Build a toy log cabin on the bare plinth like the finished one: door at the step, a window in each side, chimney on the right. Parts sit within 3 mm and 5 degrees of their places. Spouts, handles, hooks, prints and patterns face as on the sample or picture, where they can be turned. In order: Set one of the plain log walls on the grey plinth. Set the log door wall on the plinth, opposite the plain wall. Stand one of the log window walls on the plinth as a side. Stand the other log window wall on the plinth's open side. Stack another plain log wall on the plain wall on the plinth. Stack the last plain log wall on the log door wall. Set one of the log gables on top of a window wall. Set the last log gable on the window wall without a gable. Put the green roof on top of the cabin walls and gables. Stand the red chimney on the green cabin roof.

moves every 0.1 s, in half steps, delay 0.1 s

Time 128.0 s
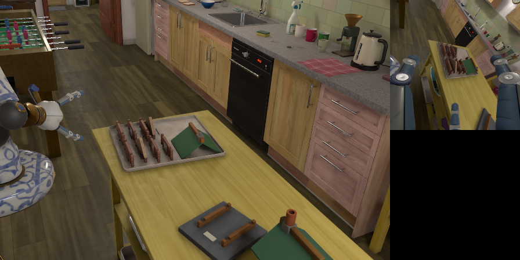C528 R404642531529542586596488473142t500418647i571541647m429541647e337576530

hold
R500498500t500506500i495497500m505497500
R500496500t500512500i490494500m510494500
R500494500i490494500m510494500
Rt500509499i491495499m509495499
Rt500506500i491495500m509495500
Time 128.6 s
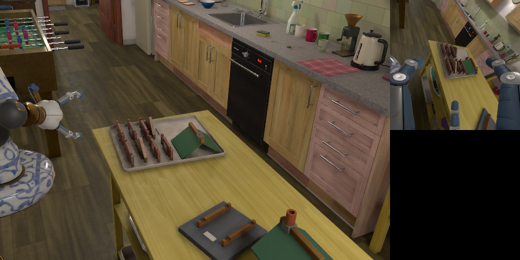C528 R404641531529542586596488473127t500428647i562536647m438536647e336576530

Rt500506500i490495500m510495500
Rt500506500i490494500m510494500
Rt500507500i490494500m510494500
Rt500507500i490494500m510494500 B505498502
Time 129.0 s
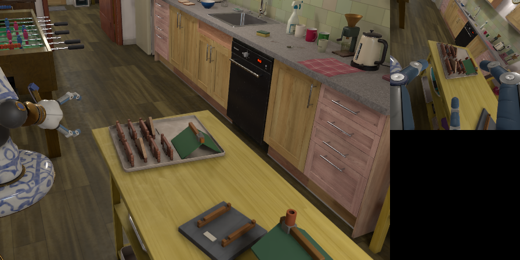C528 R404641531529542586596488473106t500436647i551530647m449530647e336576530

Rt500508500i490494500m510494500 B513494505
Rt500508500i490494500m510494500 B521491507
Rt500509500i490494500m510494500 B528488510
Rt500509500i489494500m511494500 B535485512
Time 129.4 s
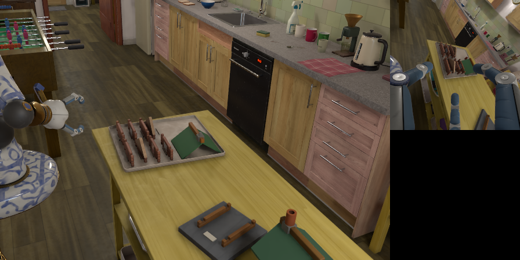C528 R409641531528542586596488474082t500445647i540523647m460523647e342576529

Rt500509500i489494500m511494500 B540482514
Rt500512500i489494500m511494500 B543481515
Rt500512500i489494500m511494500 B545481516
Rt500512500i490494500m510494500 B546481516
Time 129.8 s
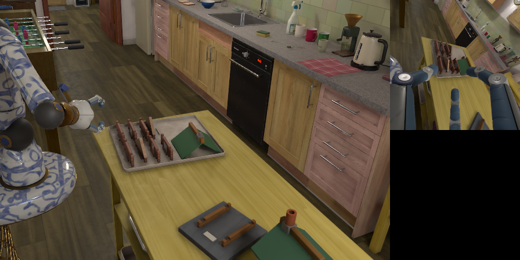C528 R428641533524542588597488478056t500456647i528516647m472516647e360576528

Rt500512500i495497500m505497500 B545481516
Rt500512500i496497500m504497500 B542482515
Rt500509500i499499500m501499500 B538483514
Rt500507497i488493495m512493495 B533485512
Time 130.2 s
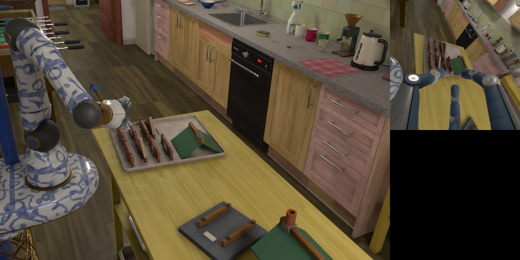C528 R449641536520542589598488483033t500472647i519511647m481511647e382576528

Rt500502500i499500500m501500500 B526489509
Rt500504499i495497498m505497498 B518492506
Rt500511496i489494494m511494494 B510496504
Rt500502501i503502501m497502501
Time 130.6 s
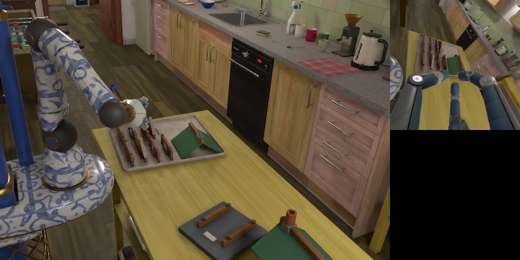C528 R462641538517542589598488486021t500478646i514508646m486508646e395576528

hold
Rt500495503
hold
hold
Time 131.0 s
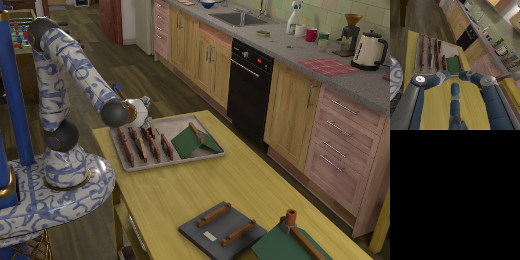C528 R462641539517542589598488486022t500480647i516509646m484509646e395576528

hold
hold
R502504502500498502500
R504512511494494509500
R507526522487490520500
